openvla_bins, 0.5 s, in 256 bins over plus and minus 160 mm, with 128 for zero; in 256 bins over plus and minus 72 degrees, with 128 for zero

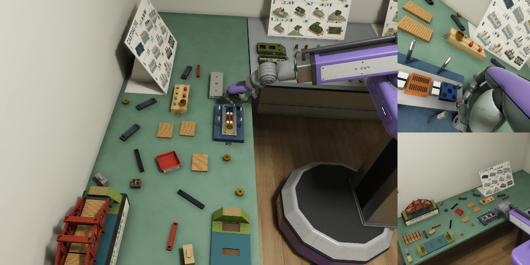R 151 -116 1359, 1 66 75, -87 -36 33, 0, tips 18 37 104, 19 58 103, 7 34 78, -8 30 71, -17 31 63. Base. Camera 975, 2 -66 -75

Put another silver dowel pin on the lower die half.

128 131 132 128 128 128 0 128 128 128 128 128 128 128 128 128 128 128 128 128 128 128 128 128 128
